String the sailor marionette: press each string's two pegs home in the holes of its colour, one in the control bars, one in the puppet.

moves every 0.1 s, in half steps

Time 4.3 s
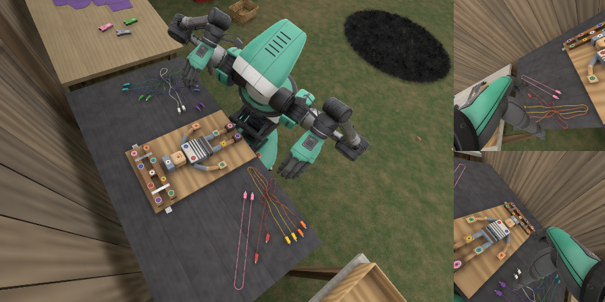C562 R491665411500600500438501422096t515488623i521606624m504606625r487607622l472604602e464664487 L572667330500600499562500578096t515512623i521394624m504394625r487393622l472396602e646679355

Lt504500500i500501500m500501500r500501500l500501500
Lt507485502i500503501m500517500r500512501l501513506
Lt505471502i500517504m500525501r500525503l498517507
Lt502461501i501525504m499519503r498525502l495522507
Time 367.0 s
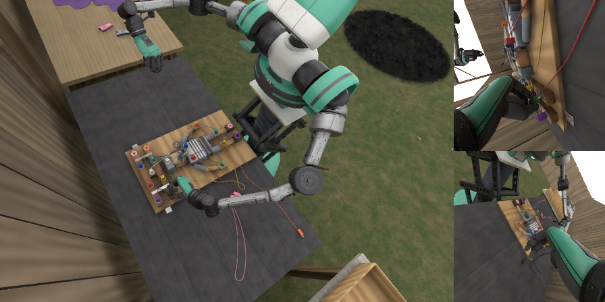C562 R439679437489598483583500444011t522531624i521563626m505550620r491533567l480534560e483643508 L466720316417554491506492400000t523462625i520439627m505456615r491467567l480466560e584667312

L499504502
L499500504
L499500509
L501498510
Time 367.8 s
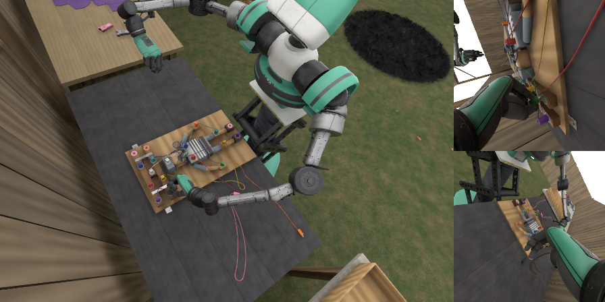C562 R439679437489598484583500444011t522531624i521563626m505550620r491533567l480534560e483643508 L466720318417554491506492400000t523462625i520439627m505456615r491467567l480466560e584667312

L497494486
L498498489
L499502494
hold
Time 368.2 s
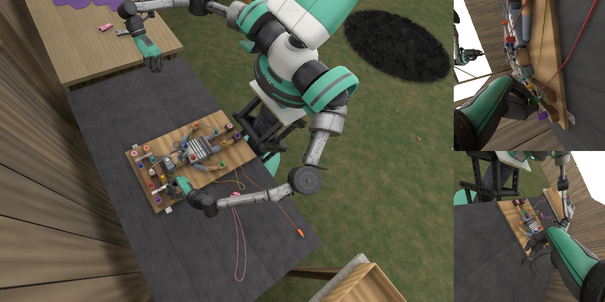C562 R439679437489598484583500444011t522531624i521563626m505550620r491533567l480534560e483643508 L465720316416554491506492400000t523462625i520439627m505456615r491467567l480466560e583667312

L500502500
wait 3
L500502500
hold
L501504498
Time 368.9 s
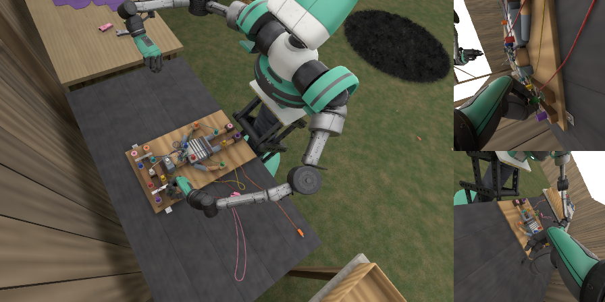C562 R439679437489598484583500444011t522531624i521563626m505550620r491533567l480534560e483643508 L465720316417554491506492400000t523462625i520439627m505456615r491467567l480466560e583667312

L501504498
L503506499
L502504501
hold
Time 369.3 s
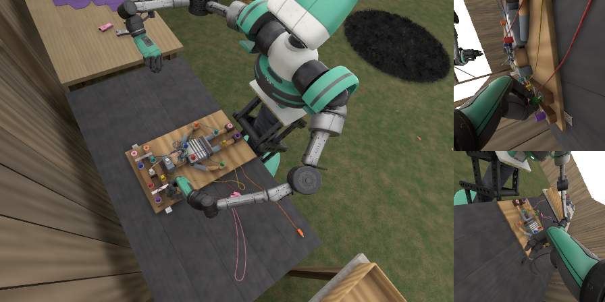C562 R439679437489598484583500444011t522531624i521563626m505550620r491533567l480534560e483643508 L465721316416554491506492400000t523462624i520439627m505456615r491467567l480466560e583668313

hold
L502502501
L504502501
hold
